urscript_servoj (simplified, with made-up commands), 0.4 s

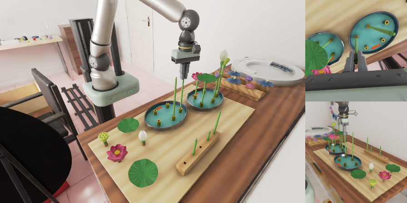R joints -27 19 -2 99 1 62 46, 485 214 236, 0 0 -100, -36 -93 0, 7. Torso joints 497. Camera 894 -285 532, -65 50 -56, 62 78 -3
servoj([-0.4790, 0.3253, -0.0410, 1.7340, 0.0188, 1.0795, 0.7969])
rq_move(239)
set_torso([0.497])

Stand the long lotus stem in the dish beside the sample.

servoj([-0.4794, 0.3379, -0.0420, 1.7426, 0.0150, 1.0654, 0.7977])
rq_move(255)
